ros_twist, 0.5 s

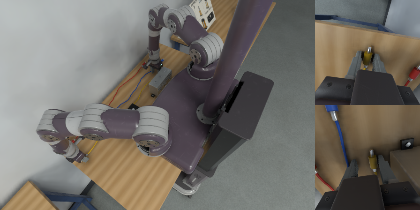R 435 -332 15, 0 -1 -100, -100 2 0, 51. L 439 405 14, -1 0 -100, 100 -2 -1, 30. Base. Camera -92 331 968, 33 -39 -86, -83 -55 -6

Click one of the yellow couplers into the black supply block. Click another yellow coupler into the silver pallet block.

right_twist: {linear: {x: -0.002, y: -0.002, z: 0.000}, angular: {x: 0.00, y: 0.00, z: 0.00}}
right_gripper: {position: 0.051}
left_twist: {linear: {x: 0.000, y: 0.000, z: 0.000}, angular: {x: 0.00, y: 0.00, z: 0.00}}
left_gripper: {position: 0.030}
cmd_vel: {linear: {x: 0.000, y: 0.000}, angular: {z: 0.000}}
